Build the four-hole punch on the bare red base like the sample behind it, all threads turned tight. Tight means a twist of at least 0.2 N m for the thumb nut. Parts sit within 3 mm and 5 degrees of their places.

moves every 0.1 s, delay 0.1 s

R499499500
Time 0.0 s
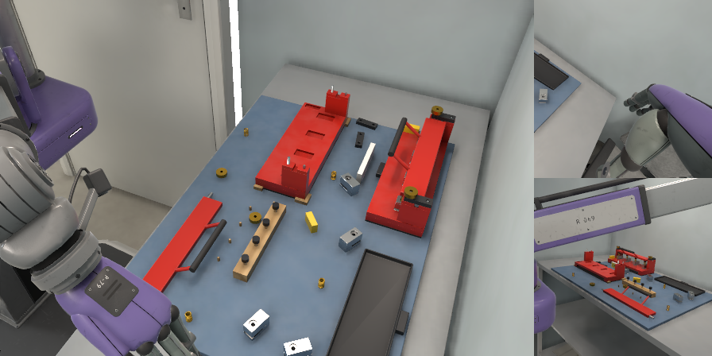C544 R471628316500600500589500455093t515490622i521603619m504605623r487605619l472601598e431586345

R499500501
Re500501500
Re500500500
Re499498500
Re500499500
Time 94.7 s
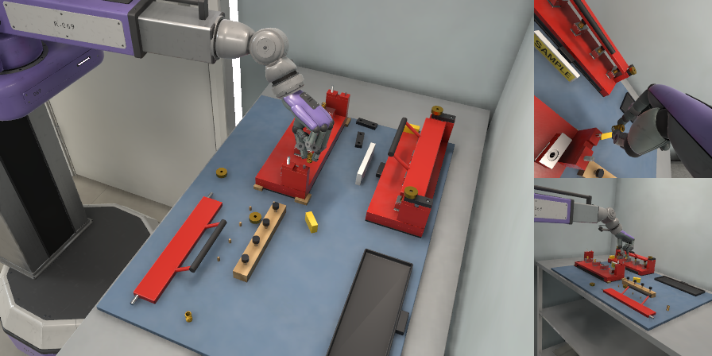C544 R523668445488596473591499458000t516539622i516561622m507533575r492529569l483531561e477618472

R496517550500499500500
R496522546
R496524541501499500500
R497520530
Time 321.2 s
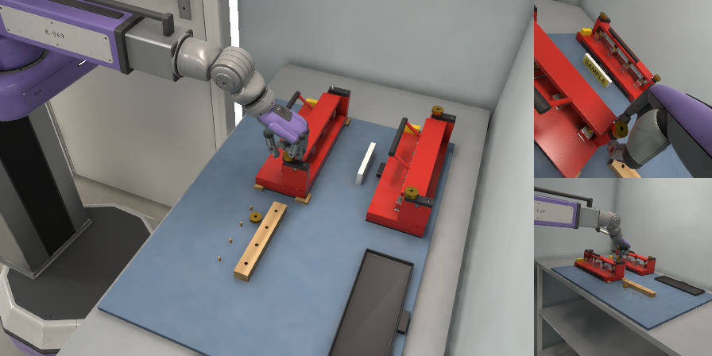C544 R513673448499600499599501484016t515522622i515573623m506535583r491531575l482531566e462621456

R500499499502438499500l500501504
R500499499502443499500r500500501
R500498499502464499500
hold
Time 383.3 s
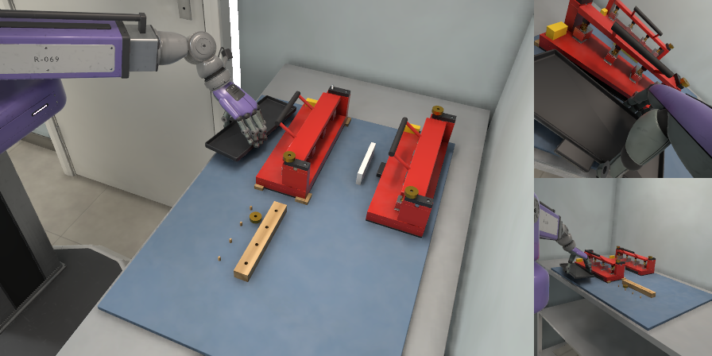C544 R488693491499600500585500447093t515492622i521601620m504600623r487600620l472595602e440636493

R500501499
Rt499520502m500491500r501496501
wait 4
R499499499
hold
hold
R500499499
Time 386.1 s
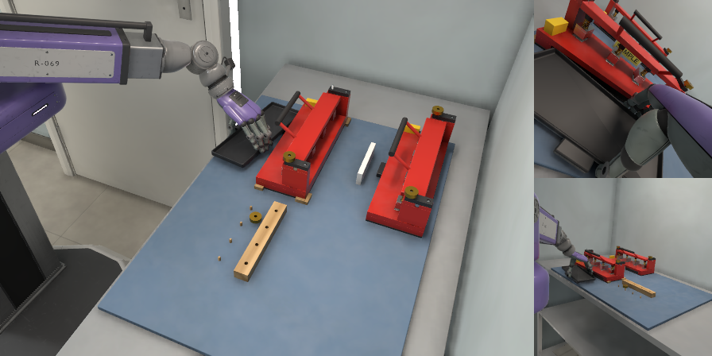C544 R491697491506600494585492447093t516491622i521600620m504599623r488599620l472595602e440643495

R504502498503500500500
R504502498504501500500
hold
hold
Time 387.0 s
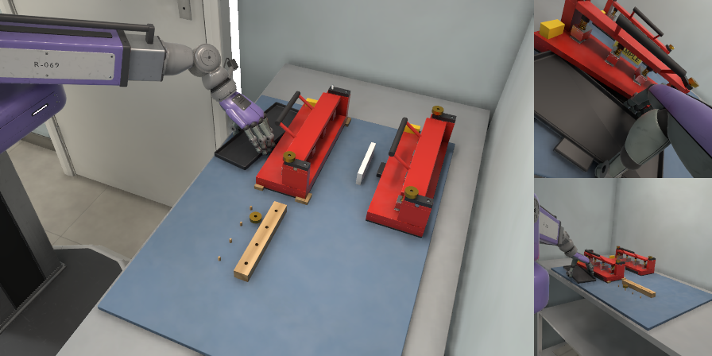C544 R493698490506600500584495446093t517492622i520601620m504599623r488599620l472595602e442643493

R500499499500499500500t500499500i500500499m499500500
R499498499t500499500m500501500r500501500l500501500
R499494499500501500500i500502499l500502499
R497489501t500499500i500503498m500502500r500502500
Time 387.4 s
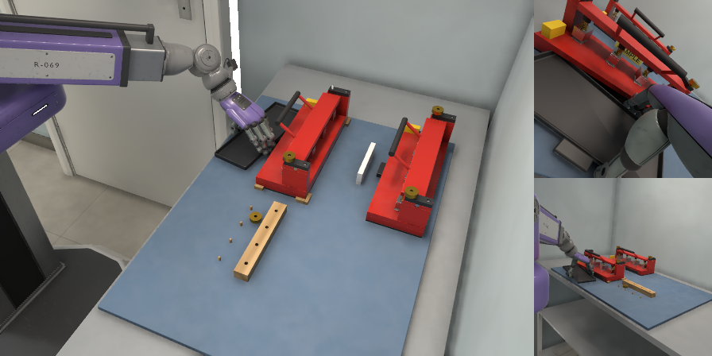C544 R493698490506600499585495447093t517489622i521602620m503601623r487600620l471595602e442643492

R490484504t500497498i500503498m500503500r500503500l500503499
R482482507t500497499m500504500r500504500l500503499
R480485507t499499499m500506498r500506498l500504497
R483490506i500501500l500506496
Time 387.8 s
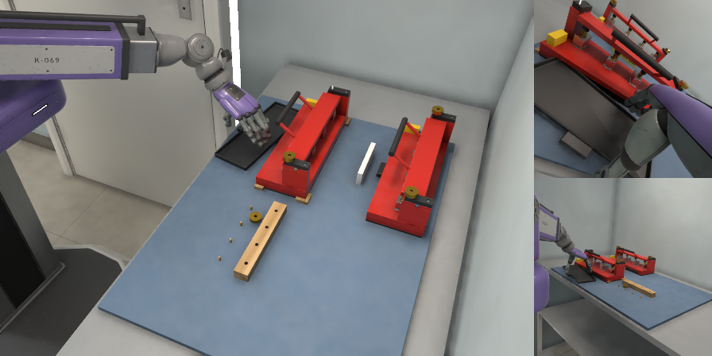C544 R488692493506600499585494447093t517486621i521605618m503604623r487604620l471599600e438638494

R491495504m501503499l501504498
R496498501t499500500i501501500l500503498
hold
Rr500501500
hold
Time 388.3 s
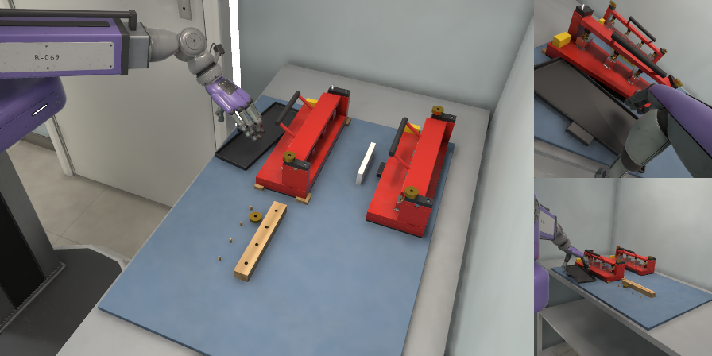C544 R485690494506600499585495447093t515487620i521606618m504608622r487609618l471604597e434636495

Rm500499500
Rt500501500i498500500m500485501r500494502
Rt500502501i496499501m500456494r500466502l501483507
Rt500503501i495498501m501444482r502436485l504457505
Ri496497501m502448466r504435462l508437486
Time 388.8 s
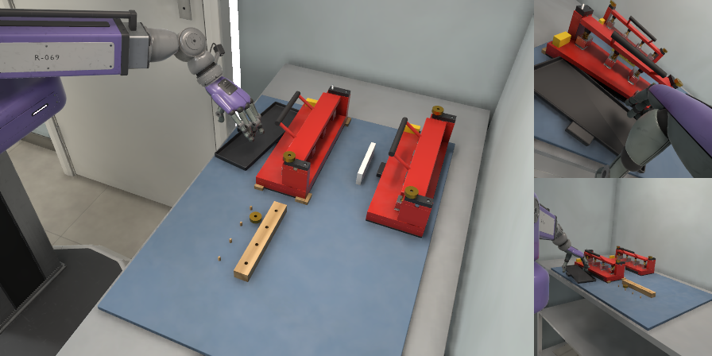C544 R485690494506600499585495447088t515488621i519606618m504578621r487587622l472595602e434636495

Rm500470472r503459459l509447468
Rr501486474l506473474
Rm501496493r501497494l503492484
Rr500499497l502498494
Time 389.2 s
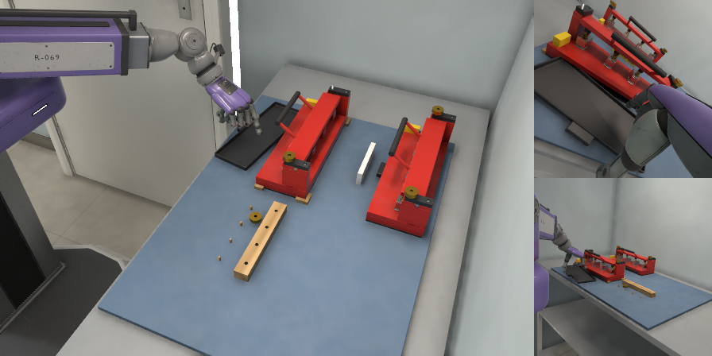C544 R485690494506600499585495447065t515490621i516603619m505537589r491532581l480534577e434636495

R500499500501502500500t500506501i500497501r500499497l502499495
R499499501501507499500t500509501i500494502
R499499504502514498500t500511500i500491502
R498499507504522498500t500511500i500490503r500500499
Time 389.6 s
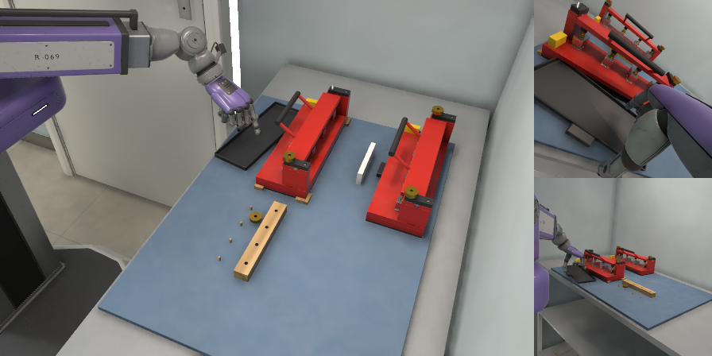C544 R485690494507600500581494441056t515497622i516599620m506536587r491531579l481533571e435636496

R497499509505527497500t500511500i500491502
R497499509505531496500t500510500
R497498510504532496500t499505500
R497498510504532496500t499499500i499495501
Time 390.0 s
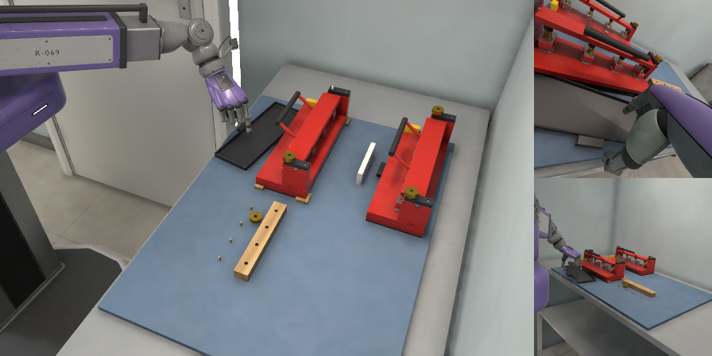C544 R484690498512599503557496418039t515508622i516589622m506536587r491531578l481533571e438636504

R497499510503532495500t500499500
R497499510503532495500i499496501
R497499511502532495500t500502500
R497499511501532494500t500503500
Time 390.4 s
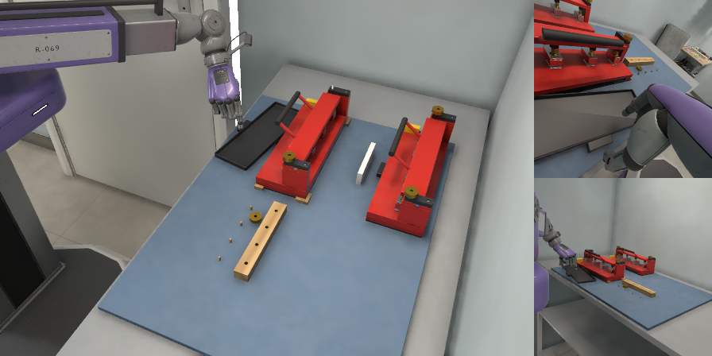C544 R483689503521598500509499400036t515509622i515584623m506536587r491531578l481533571e445637515

R497499511501532494500t500503500i500495501
R498499511500532494500t501516498i501481500m500499497r500499496l501499497
R498500511499530495500t500500499i500501500m500500501r500500499l501500500
R498502510499526496500t501508499i501494500m500500499r500500499l501500500
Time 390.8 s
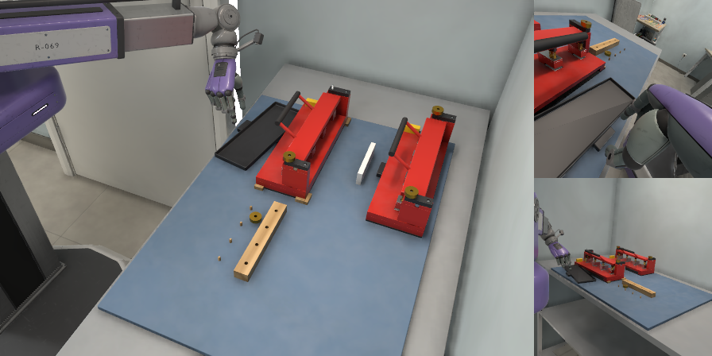C544 R482689507527596490465500407020t515519622i515573623m506536585r491531577l482532569e453638524

R499504507500520497500t500496501i500507500m500501501r500500501l500501502
R499504503500512498500t500495501i500506500r500500501
R499503500m500500501
R499501500500501500500
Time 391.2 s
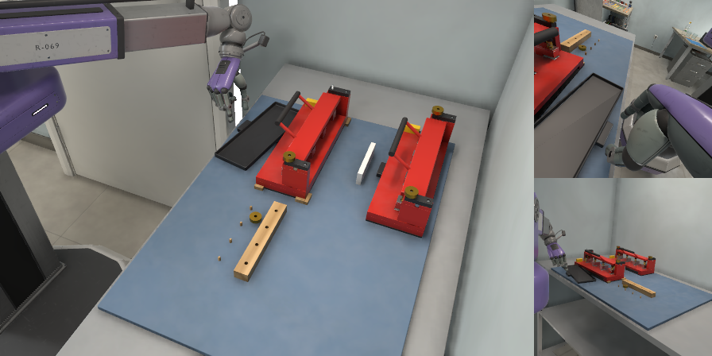C544 R482691509528594482443501418028t515515622i515580623m506537586r491531578l481533570e460639529

hold
hold
hold
R501503497
R503507496
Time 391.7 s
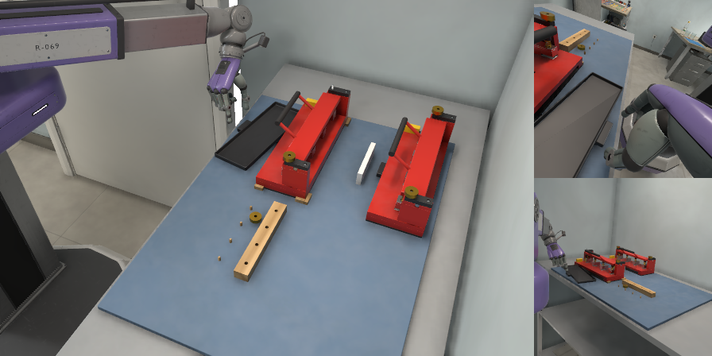C544 R482691509528594482443501418032t515512622i515582623m506536587r491531578l481533570e461640529

R505513494
R507516493
R506513494
R504509496
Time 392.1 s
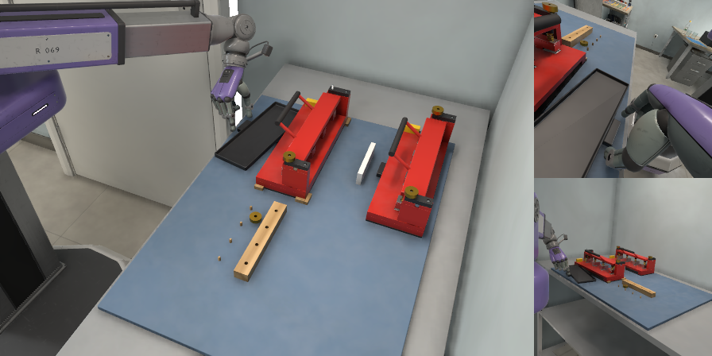C544 R484697507528594482443501418032t515512622i515582623m506536587r491531578l481533570e462644528

R501504498
hold
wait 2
R500499499500499500500t500504500
Rt500506500i500498500
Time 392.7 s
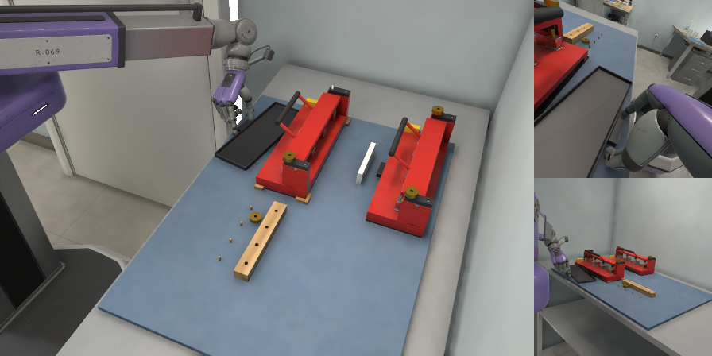C544 R485699507528594482443501418032t515512622i515582623m506536587r491531578l481533570e464646527

hold
Rt500503500i500498500
Ri499497500
Ri499497500
hold
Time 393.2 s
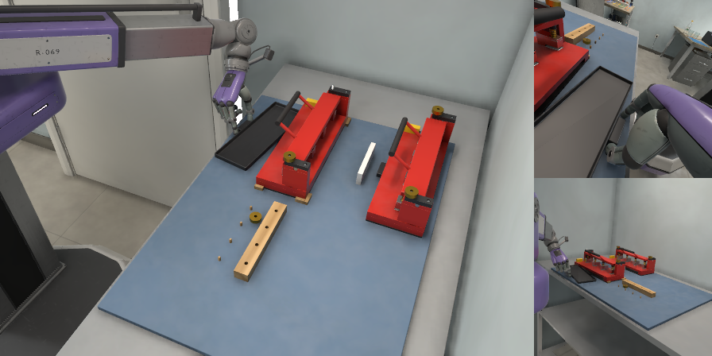C544 R485699507528594482443501418025t516517622i515580623m506536587r491531578l481533570e463646527

R499499499500501500500t499502500i500499500
hold
hold
Rt500504500
Rt500505500i500505500
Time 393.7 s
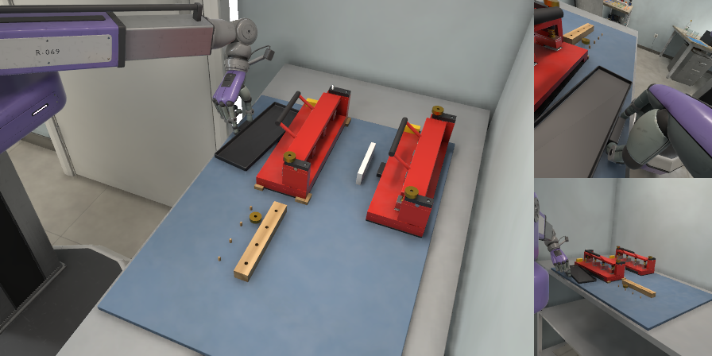C544 R485698507528594482443501418023t515518622i515577623m506536587r491531578l481533570e464646527

hold
R501499498500499500500t500504499i500499500r500500499l501500500
R502498496500497501500t501512496i501487499m500499497r500499496l501499498
R503497495501495502500t502519494i502478498m500498496l502499496
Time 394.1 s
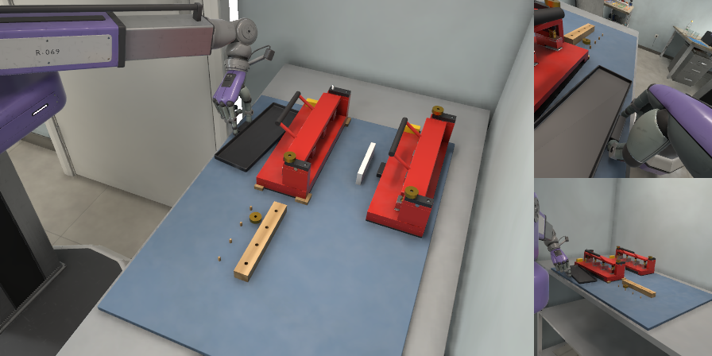C544 R485698506528594482444501417020t515523622i515580623m506536587r491531578l482533570e464646527

R504497494501495502500t502520493i502478497m500498496r500499496
R504497493501495501500t502522493i503477497m500498496r500499496l502500496
R504497492500494501500m500498496r500499496l502500496
R504497491500494501500i502477496m500499496r500499496l501499496
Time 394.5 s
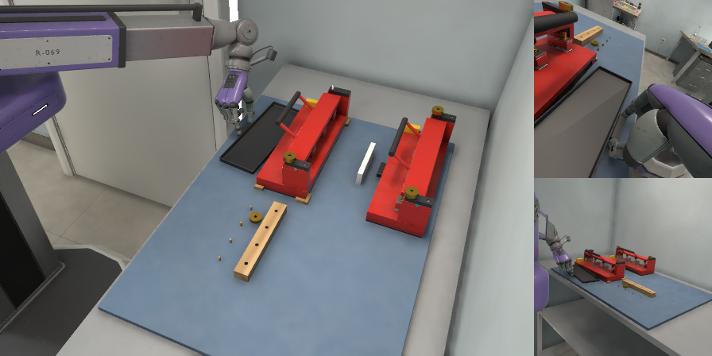C544 R487698504526595485450501414016t515524621i516578623m506534582r491530574l483532565e464645524

R504498491500494501500m500499496r500499496l501499496
R504499491501494500500t502522493m500499496r500499496l500499496
R505499490500495500500m500499496r500499496
R506499491500497500500m500499496r500499496l500500497
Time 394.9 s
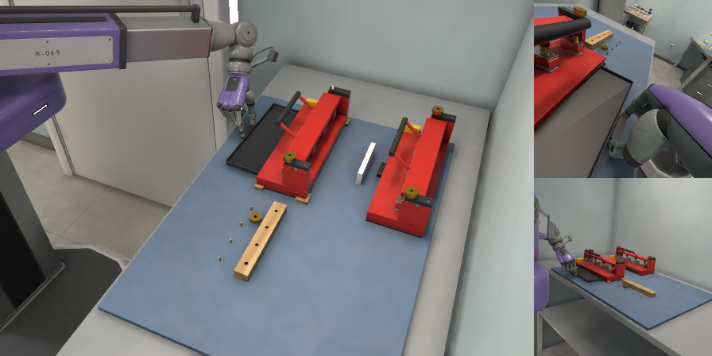C544 R489697501526596488457500410015t515524622i515577623m507532577r492529569l483530560e463645521

R506499494m500499496r500500496
R504499496
R502499497m500500497r500500497
hold
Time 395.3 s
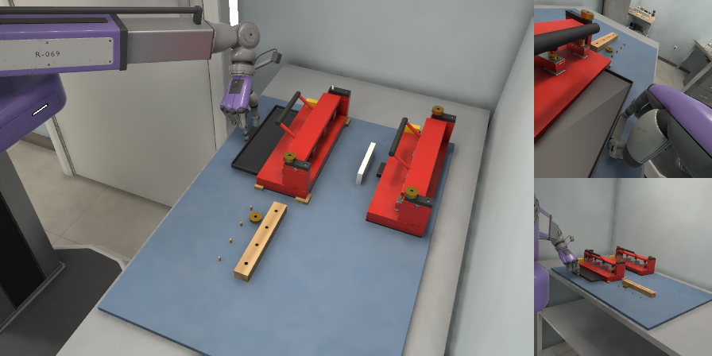C544 R491697499526596488459500409015t515524622i515577623m507531572r492528566l483530557e465645519

hold
hold
R504499497
R510499495
R516499492
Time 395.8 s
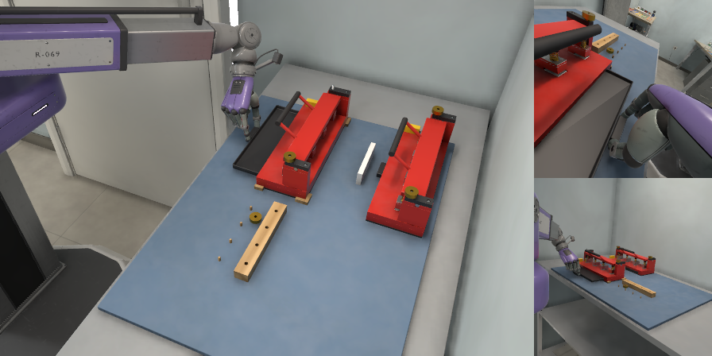C544 R493697498526596488459500409015t515524622i515577623m507532571r492528565l483530557e465645519

R520499491
R522499490500499499500
R522500490
R521499490
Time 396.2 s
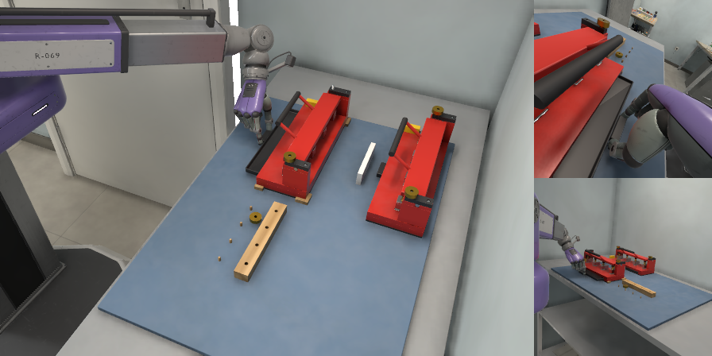C544 R501697494527596488459500409015t515524622i515577623m507532571r492528565l483530557e473645516

R519499491
R515499493
R511499495
R507498496
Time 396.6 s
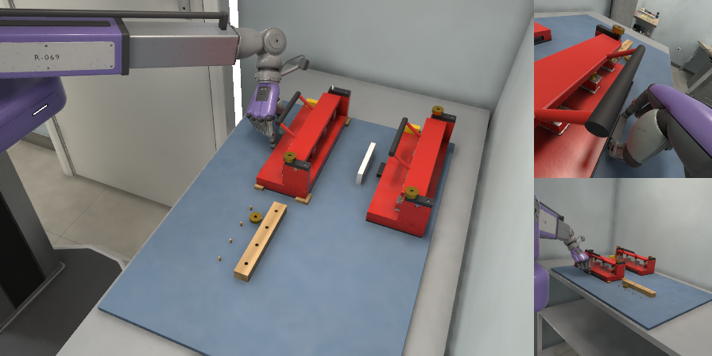C544 R508697491527596488459500409015t515524622i515577623m507532571r492528565l483530557e480645514

R504498497
R502499498
hold
hold
hold
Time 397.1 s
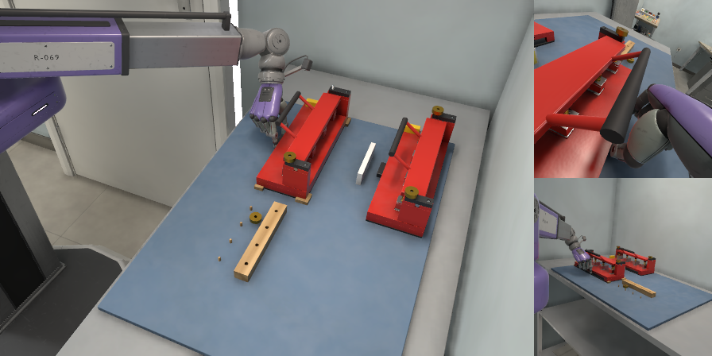C544 R510697491527596488459500409015t513524622i514577623m507532571r492528565l483530557e482645513

R501499499500499500500t502511497i502488499
Rt500501500i500501500r500499500
Rt500499500r500499500
Rr500501500
Rt501499500i501500500r500501500
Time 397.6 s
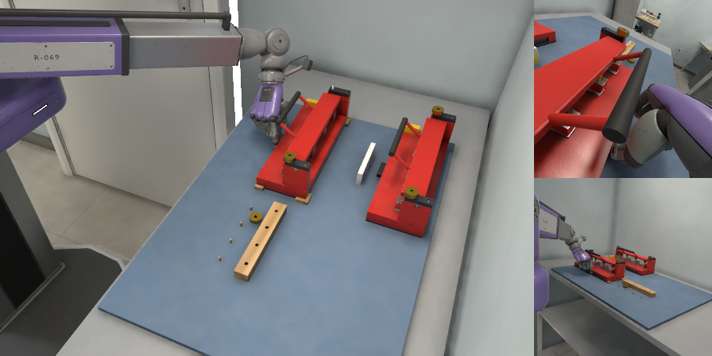C544 R510697491527596488460500408018t512523622i514580623m507532571r492528565l483530557e482645513

R499498499t501499500i500501500
R496496500t501495500i500505500m500500501
R493492502t502488500i501508500m500502508r500501505l500499505
R488486505t502489500m500502510r499501506l500501508
R484482506t501494500i501501500m500502510l500501506
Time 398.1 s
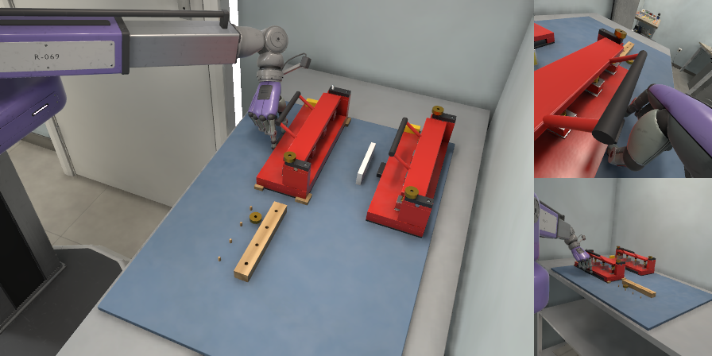C544 R509695491527596488460500408029t514515622i514586623m507532575r492529568l483530560e481644513

R485484505t501499500i501497500m500503508r500501503l499502508
R489489504m500503506r500501503
R495494502i500498500r500501503l500501506
Rr500501503
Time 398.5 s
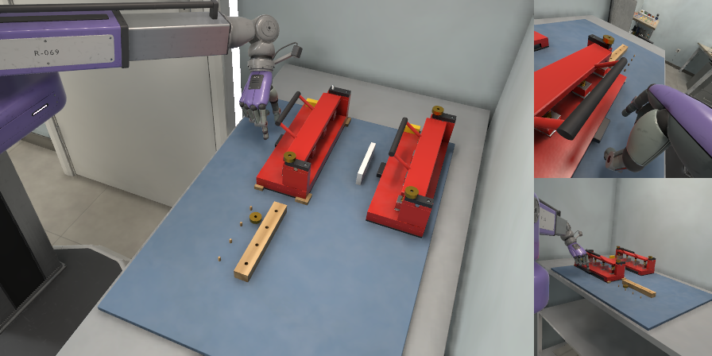C544 R504690494527596488460500408033t515512622i515584623m507536585r492530575l482532568e476639515

R499499499m500500501r500501503
hold
hold
R499493495501501501500t500502500i500493500
R498485490t500506500i500491500
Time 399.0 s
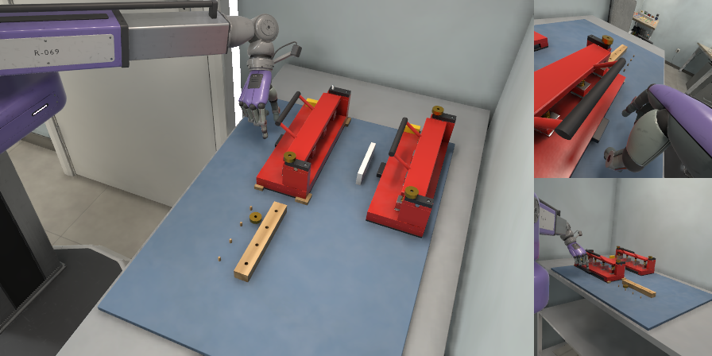C544 R503690494527596488460500408032t515512622i515583623m507536586r492531578l482532570e475638515

R497472481501501502500t500509500i500492500
R496463474501501503500t500499500i500498500
R496456469502501503500t500507499i501490500m500500498r500500498l501500499
R496456468502502504500t500496500i500501500m499500500r499500500l500501501
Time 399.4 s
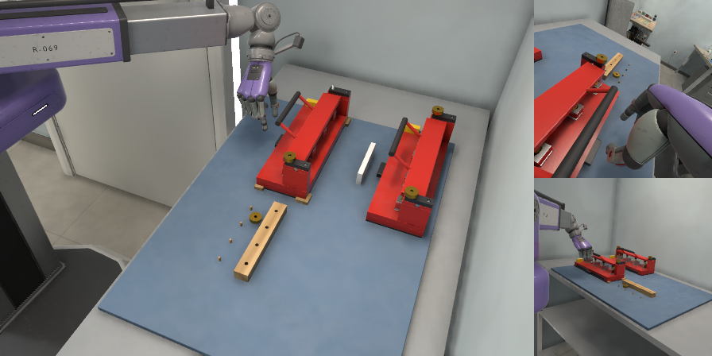C544 R502678485523597490459501409023t515517622i515575623m507536586r492531578l482532570e476629508

R495458465501502504500t500499500i499500500
R495464462501502504500t500501500m500500501
R494477456502502505500t500503500
R494492453503502506500t500504500l501500500
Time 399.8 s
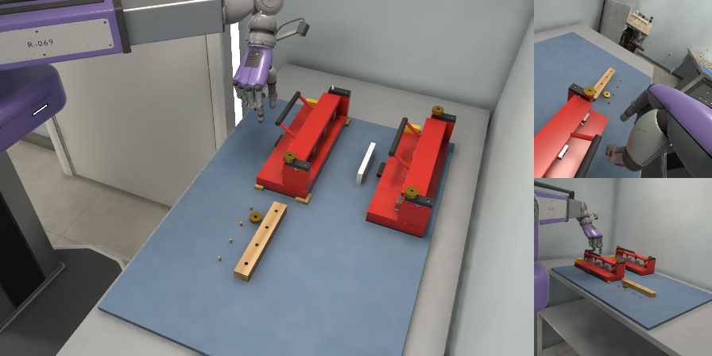C544 R501662471518598492456501410021t515518622i515574623m506536586r491531579l481532571e476614495

R494509451502503506500t501513497i502486498m500500499r501499498l501500499
R494522453502503505500t500501500i501500500m500500501r500500499l501500500
R494531456502502504500t500504500i501497500m499500500r500500499
R494535457502502504500t499495502i499507501m500500501
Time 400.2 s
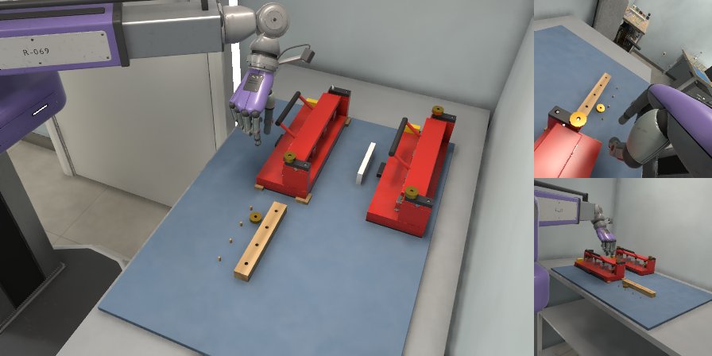C544 R498667452509599496453501412012t516525621i516568622m506536587r491531578l482532570e478615477

R494537457502502505500
R495537458502502505500
R495535463502502504500t500499500
R495531469502502503500
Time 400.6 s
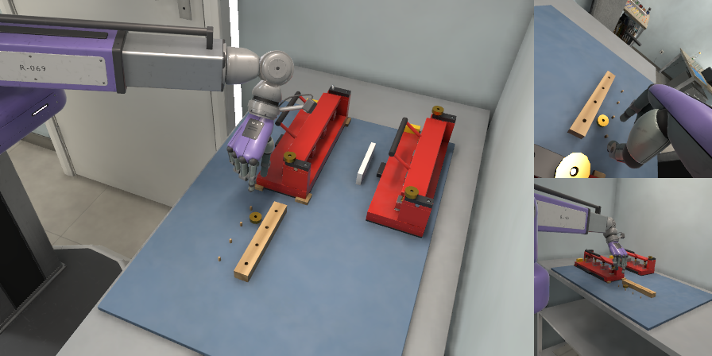C544 R496683435502600499451500413018t515522622i515573623m506536587r491531578l482532570e480628461

R496522480
R498512489
R498505496
R499501498500500500500
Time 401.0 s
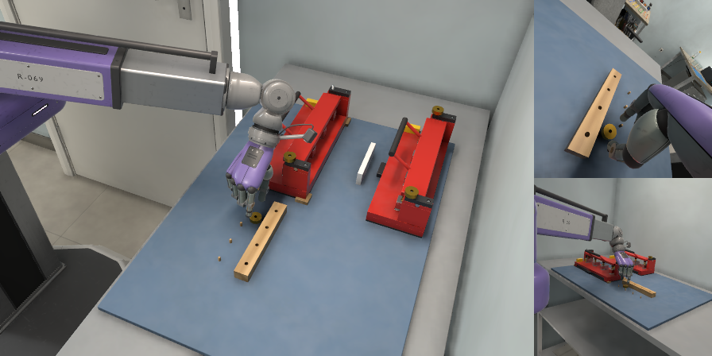C544 R495691427500600500449500414018t515522622i515573623m506536587r491531578l482532570e481636453

R499499500
hold
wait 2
R499503499
R500507498
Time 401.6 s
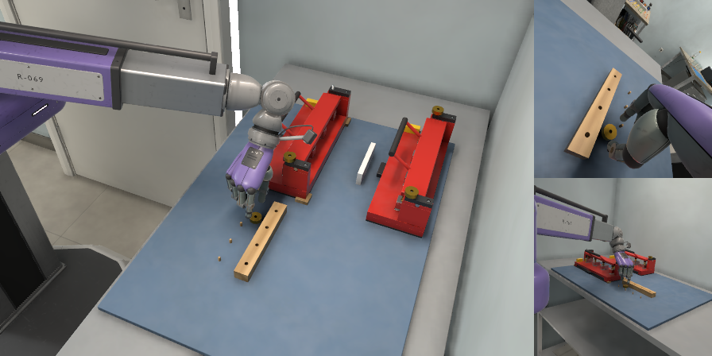C544 R495691427500600500449500414018t515522622i515573623m506536587r491531578l482532570e481637453

R500512498
R499515498
R499513499
R499509499
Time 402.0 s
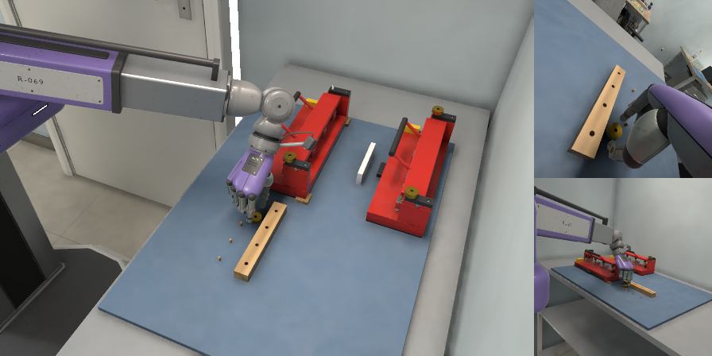C544 R495696427500600500449500414018t515522622i515573623m506536587r491531578l482532570e481641452

hold
hold
hold
Rt500504500i500494500
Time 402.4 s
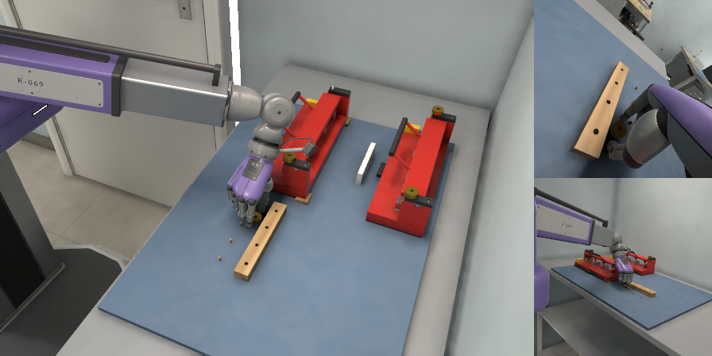C544 R495699427500600500449500414018t515522622i515573623m506536587r491531578l482532570e481643452

R499499500500499500500t500506500i500492500
Ri501492500
R499499500500500500500t500505500i501494500
Rt500505500i501495499
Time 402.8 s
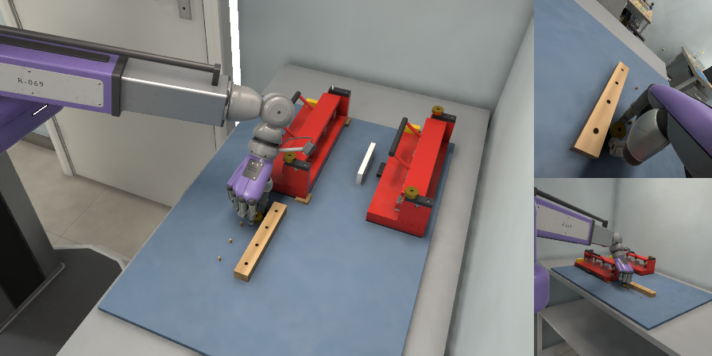C544 R495699427500600500450500413009t515526622i515566623m506536587r491531578l482532570e481643452

R499500499500500500500t500502499i500498500
R499500499t501507498i501494499m500499498r500499498l501500499
R499500499500501500500t501511496i501489498m500498496r500499496l501499496
Rt501513496i501488497m500498496l502499496
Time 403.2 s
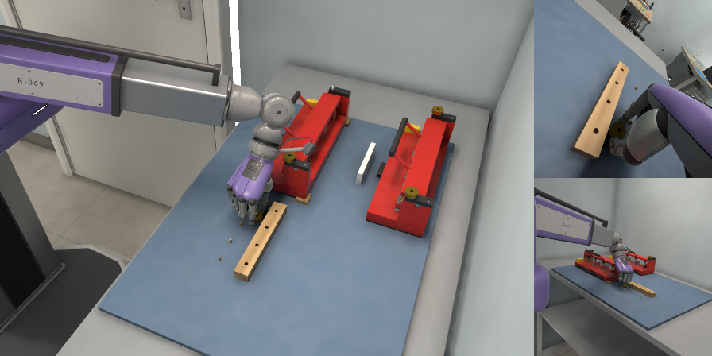C544 R495699427500600500450500413007t515527622i516564623m506536586r491531577l482532570e481643452

Rt501513496i501487497m500498496r500499496l502500496
Rt502513496m500498496r500499496l502500496
Ri502488497m500498496r500499496l501499496
Rm500499496r500499496l501499496
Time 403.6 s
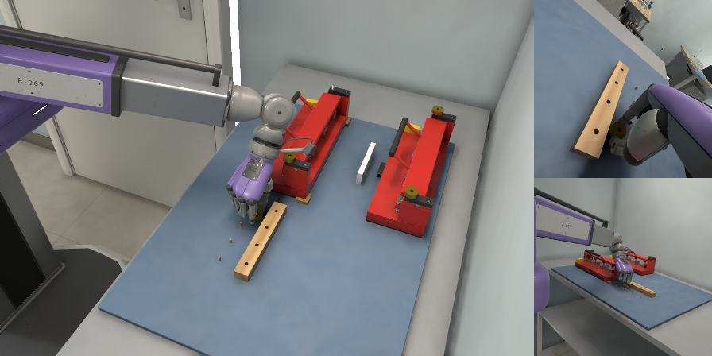C544 R495699427500600500449500414005t515528622i516563622m506533581r491530573l483531564e482643452

R499497500500499500500m500499496r500499496l501499496
R500493501500498500500m500499496r500499496
R501486504500493500500m500499496r500499496l500500498
R503478509500486500500m500499496r500500496
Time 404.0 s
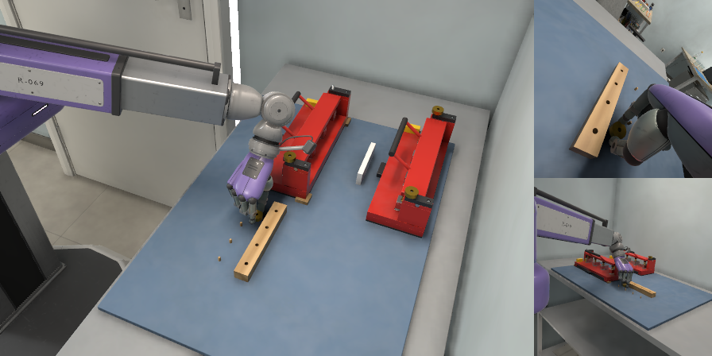C544 R496697427500600500451500413004t515528622i516563622m507532576r492528569l484530559e481642452

R505471515500478500500
R507468519500472500500m500500497r500500497l500501499
R508467521500468499500
R508467522500466499500
